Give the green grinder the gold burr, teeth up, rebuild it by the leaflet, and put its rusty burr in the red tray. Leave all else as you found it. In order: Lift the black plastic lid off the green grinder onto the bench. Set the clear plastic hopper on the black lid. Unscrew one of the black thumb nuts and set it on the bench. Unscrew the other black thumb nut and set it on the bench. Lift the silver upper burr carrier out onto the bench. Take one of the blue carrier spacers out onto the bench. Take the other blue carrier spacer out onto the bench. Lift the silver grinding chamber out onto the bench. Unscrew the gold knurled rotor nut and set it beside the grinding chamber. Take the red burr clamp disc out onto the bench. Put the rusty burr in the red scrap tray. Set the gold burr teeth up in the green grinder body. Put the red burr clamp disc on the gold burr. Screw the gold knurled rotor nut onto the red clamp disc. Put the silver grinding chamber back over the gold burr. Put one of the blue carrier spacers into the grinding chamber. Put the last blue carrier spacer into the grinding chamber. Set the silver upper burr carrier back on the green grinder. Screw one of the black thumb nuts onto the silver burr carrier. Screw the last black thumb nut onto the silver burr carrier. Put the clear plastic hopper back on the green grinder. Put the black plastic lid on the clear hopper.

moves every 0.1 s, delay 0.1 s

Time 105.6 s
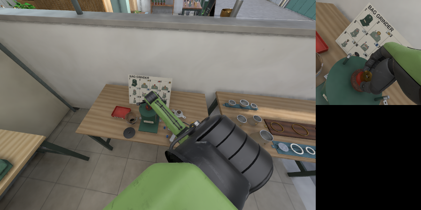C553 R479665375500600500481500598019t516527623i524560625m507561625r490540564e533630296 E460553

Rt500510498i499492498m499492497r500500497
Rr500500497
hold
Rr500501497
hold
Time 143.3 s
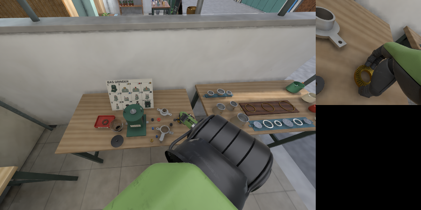C553 R551720372500600500519500598051t515513624i524579625m506580625r490540565e559624293 E460553

Rt501520497i499492499m500492498r500500497
R500501500t501521497i499489499m500490498r500500497
Ri499488499m500489498r500500497
Rt502520497
Rr500501497
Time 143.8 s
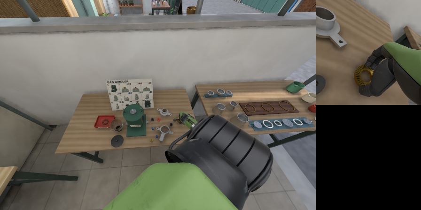C553 R550720372500600500519500598049t515515624i524578625m506579625r490540560e559624293 E460553

hold
hold
Rt502521496r500501498
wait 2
R499491500500502500500r500501499
R496481500500503500500
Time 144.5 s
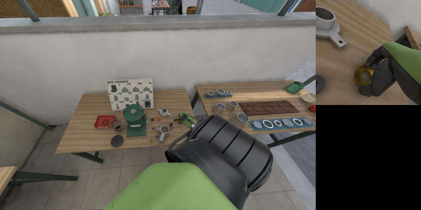C553 R550719371500600500520500598049t515515624i524578626m506579625r490542557e560624292 E460553

R486472501500502500500
R475470500
R467468500
R463470500500498500500
R460473500500495500500
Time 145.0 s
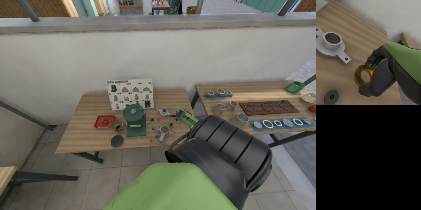C553 R537703372500600500521500598049t515515624i524578626m506579625r490543556e565622289 E460553

R459475500500494500500
R459477500500493500500
R461480500500493500500
R469485500500494500500
R478490500500495500500
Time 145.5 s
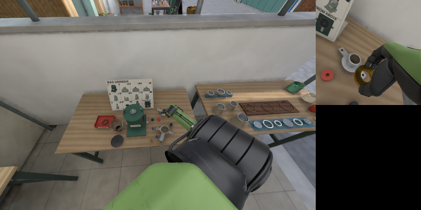C553 R517692373500600500509500600049t515515624i524578626m506579625r490543556e559626290 E460553

R489495499
hold
R498500499
hold
hold
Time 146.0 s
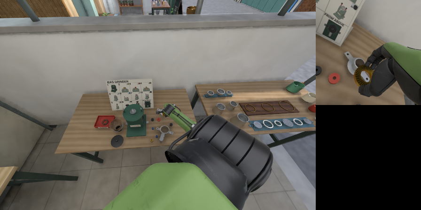C553 R514691373500600500506500600049t515515624i524578626m506579625r490543556e557626290 E460553

B500500510
B500500528
B500500547
R498499500 B500500556
B500500555
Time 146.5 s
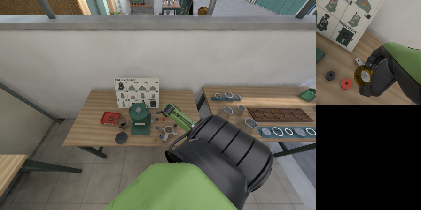C553 R514691373500600500506500600049t515515624i524578626m506579625r490543556e557626290 E460553

R499499500 B500500546
B500500529
R501500499
R502500499
hold
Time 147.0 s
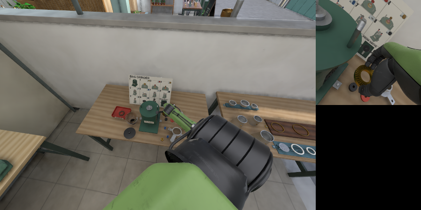C553 R514691373500600500507500600049t515515624i524578626m506579625r490543556e557626290 E460553

hold
hold
R497489500500502500500
R495478500500504500500
R493466500500506500500
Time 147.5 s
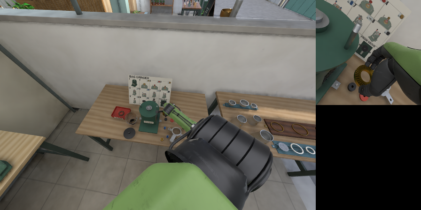C553 R513686373500600500509500600049t515515624i524578626m506579625r490543556e557626290 E460553

R492457500500508500500
R490452500500509500500
R488452500500509500500
R483455501
R477458501499500500500
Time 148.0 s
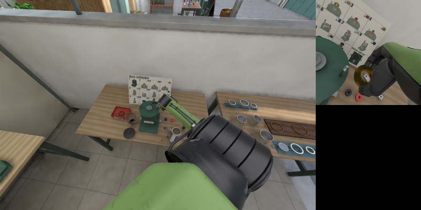C553 R507662373500600501523499597049t515515624i524578626m506579625r490543556e555624297 E460553

R469463500499493500500
R463469500500487500500
R460475501500484500500
R459481501500484500500
R463487500500485500500
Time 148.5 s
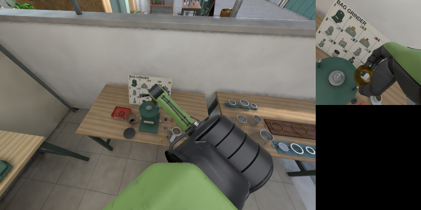C553 R489646374500600500501500600049t515515624i524578626m506579625r490543556e539626302 E460553

R469492500500488500500
R480501500500491500500
R489508500500495500500
R496508499500498501500
R499502499
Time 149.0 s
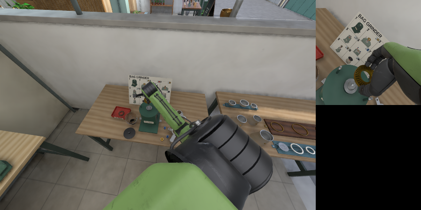C553 R479647374500600500487500599049t515515624i524578626m506579625r490543556e531628302 E460553

hold
R500499500500500500500
R500501500
R501509500
R502518500500499500500
R501523500500498500500
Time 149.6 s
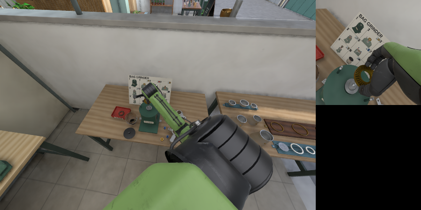C553 R479650374500600500487500599049t515515624i524578626m506579625r490543556e532628300 E460553

R500524500500498500500
R500525499500498500500
R500525500500497500500
R500523500501497500500
R500519499
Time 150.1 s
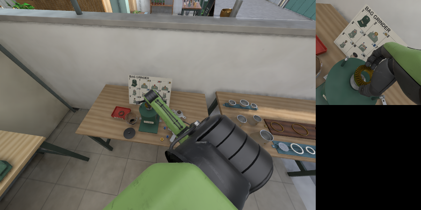C553 R480663374500600500482500598049t515515624i524578626m506579625r490543556e533630296 E460553

R500510499500499500500
R500503500
hold
hold
hold
R500500500500501501500
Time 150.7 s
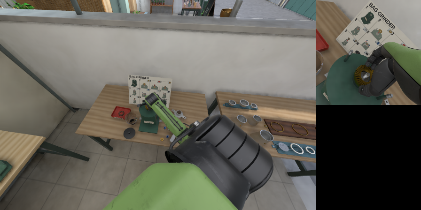C553 R480668374500600500481500598049t515515624i524578626m506579625r490543556e533630295 E460553

R500501500501501502500
R500503500
R500504500
R500505499
R500505499
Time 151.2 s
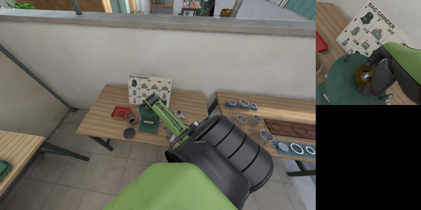C553 R480669374498600500481499598048t515515624i524578626m506579625r490543556e534630295 E460553

R500504500
R499501500500500500500
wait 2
Rt502518497i499491498m500492498
Rt501507499i499496499m500497499
Rt500499500i500501500m500501500
Rt500498500i500502500m500502500
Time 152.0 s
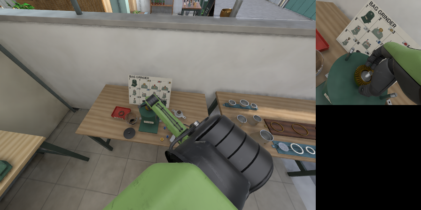C553 R480670374498600500481499598052t515513624i524579625m506580625r490543556e534631294 E460553

R500499500t500497500i500503500m500503500
R500497500t500497500i500504500m500504500
R500493500500501500500t500491500i500509500m500509500r500499504
R500490500t500493500m500507500r500498506
R500492500r500498507
Rr500499505
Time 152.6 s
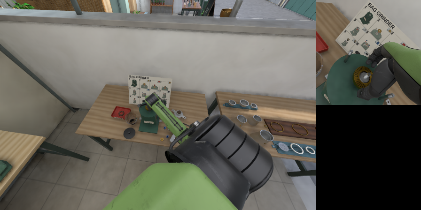C553 R480667374498600500482499598069t515505624i524589625m506589625r490541561e534630295 E460553

Rr500499503
Rr500500502
hold
Rt500498500i499503500m500495499r500500501
Rt500493501i496508501m499475490
Rt500488500i494513500m499461472
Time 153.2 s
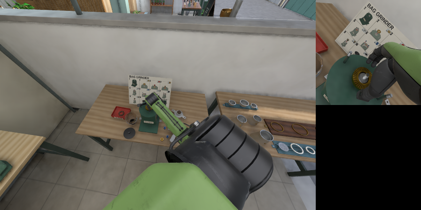C553 R480667374498600500482499598071t515501625i522594626m506579622r490540566e534630295 E460553

Rt500487499i493512498m500464459
Rt500491498m502481467
Rm501494483
Rm500498493
Rm500500494
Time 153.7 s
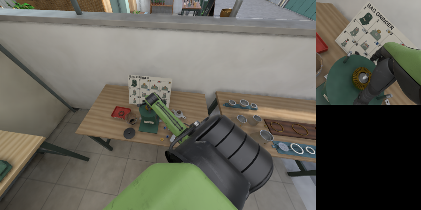C553 R480667374498600500482499598072t515488623i516606624m506543579r490540566e534630295 E460553

R502499499500501500500t500508501i500496501
R511497499500504500500t500516501i500489502
R521494499500508500500t500515498i500488501
R532494499499512500500t500512493i500487495
R538497498500514499500t500512486i499489490
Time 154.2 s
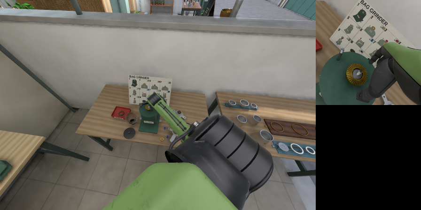C553 R488665374498600500493500600046t515506621i516590624m506544574r490540566e541629295 E460553

R540504498500514499500t500510485i500487483
R538512498500513500500t500504491i501491487
R535520499500510500500t501504495i501497493
R531527499500506499500t500501500i500501500
R527531499t500506499i500496499m500500498r500500499
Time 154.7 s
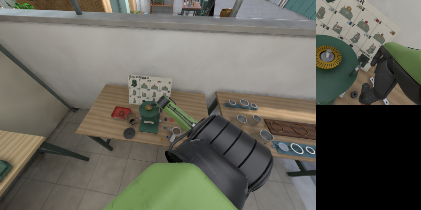C553 R507673373499600501514500599030t516516607i516578608m506544574r490540566e555626293 E460553

R523534499t500502499i500497499m500500499r501500500
R521535499500499500500t501506498i501493498m500500498r500500498
R521536499500498499500t500498500i500502501m500500501r500500501
R521536500500497499500i500503501
R520536499500497500500r500500501
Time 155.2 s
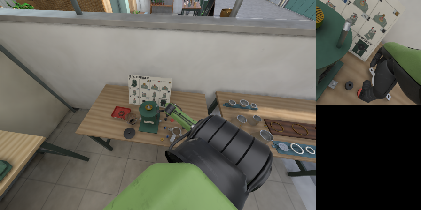C553 R519692372500600500511500599026t516519607i516575608m506544574r490540566e559625290 E460553

R520535499500497500500
R521535499500497500500
R520536500500497500500
R518535500500497500500
R512530500500497500500
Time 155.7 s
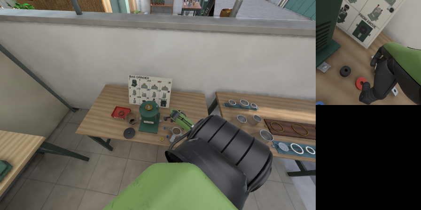C553 R530712371500600500506500600028t516517607i517577608m506544574r490540566e556627289 E460553

R506522500500497500500
R503511501
R501503501
hold
hold
R501507500500499500500
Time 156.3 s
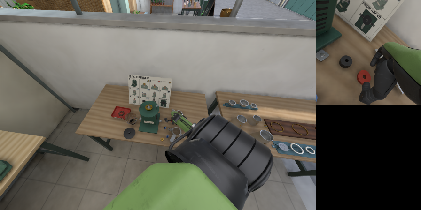C553 R531718372500600500503500600028t516517607i517577608m506544574r490540566e553627291 E460553

R502514500500498500500
R501516500500498500500
R500513501500498500500
R500508501
hold
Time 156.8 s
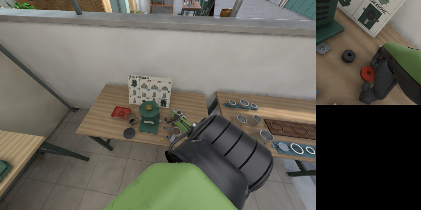C553 R532725372500600500500500600028t516517607i517576608m506544574r490540566e547628294 E460553

hold
Rt501505499i500496500
Rt502513499i501488500
hold
Rt501508500i501495500
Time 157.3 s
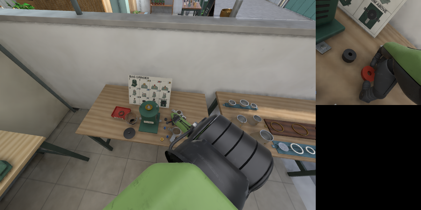C553 R532725372500600500500500600017t517525606i517569607m506544574r490540566e547628295 E460553

Rt499496499i500499499
Rt499498499i500497498m500500497r500500498
Ri500496498r500500497
Rt501503499i501495499m500500497r500500497
Rt501504499m500500497r500500497
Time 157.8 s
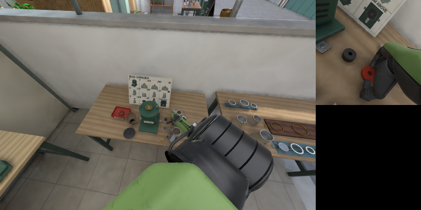C553 R532725372500600500500500600018t516523606i517568607m506544571r490540564e547628294 E460553

Rt501504499m500500497r500500497
Rt500504499i501495499m500500497r500500497
R500498500m500500497r500500497
R498488500500501500500m500500497r500501497
R496475501500502500500
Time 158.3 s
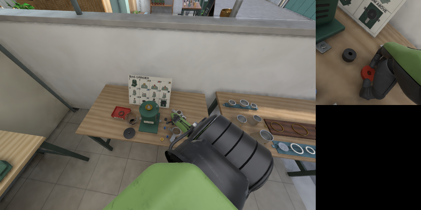C553 R532724371500600500500500600017t517524606i518568608m506544567r490540559e549628293 E460553

R489462500500503500500m500500497r500501498
R482454500500504500500
R477450500500504500500
R476451501500505500500m500501499r500501499
R475451501500505500500
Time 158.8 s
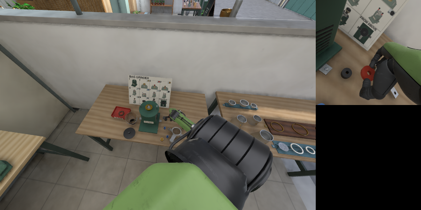C553 R524701372500600500507500600017t517524606i518568608m506544563r490542556e559625289 E460553

R475451501500505500500
R475451501500505500500
R476451500500505500500
R476450500500504500500
R475451501500503500500
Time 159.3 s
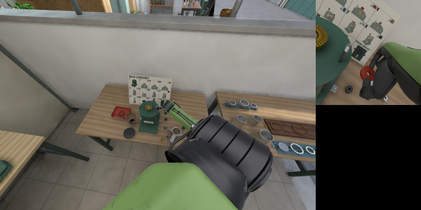C553 R511674373500600501516499599017t517524607i518568608m506545563r490543556e557625294 E460553

R472457502499499500500
R468465502499494500500
R463481502500488500500
R461498502500483500500
R460510501500482500500
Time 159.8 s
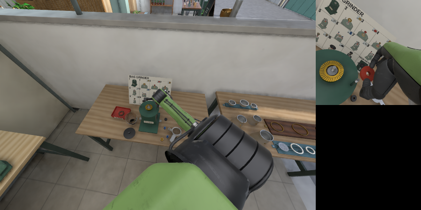C553 R494657374499600500505500600017t517524607i518568608m506545563r490543556e543627298 E460553

R463515501500483500500
R474519501500488500500
R486520500500493501500
R494513500500497501500
hold
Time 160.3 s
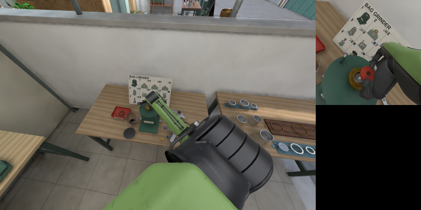C553 R481666375500600500483500599017t517524607i518568608m506545563r490543556e534630296 E460553

hold
hold
R500499499499502501500
R500499500498505501500
R500499500496507502500
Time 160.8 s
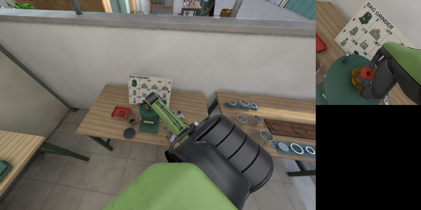C553 R480666375499600499485501599017t517524607i518568608m506545563r490543556e534630296 E460553

R500500500495509502500
R500500500496507501500
R501500501497505501500
R501500500
hold
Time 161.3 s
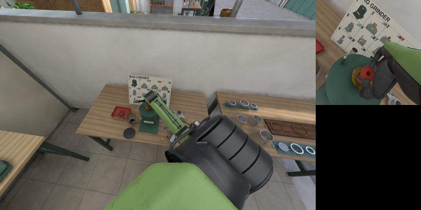C553 R480666375496600493497507600017t517524607i518568608m506545563r490543556e532629298 E460553

R500500500500500500500
hold
hold
R500500500499501500500
R500501500
R499503499
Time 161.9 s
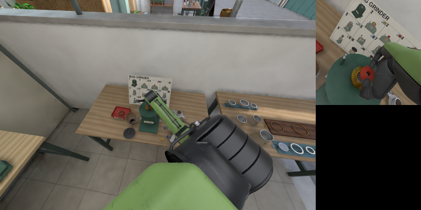C553 R480666375495600492498508600017t517524607i518568608m506545563r490543556e531629299 E460553

R499505499
R500506500
R500506500500499500500
R500506500
R500506500
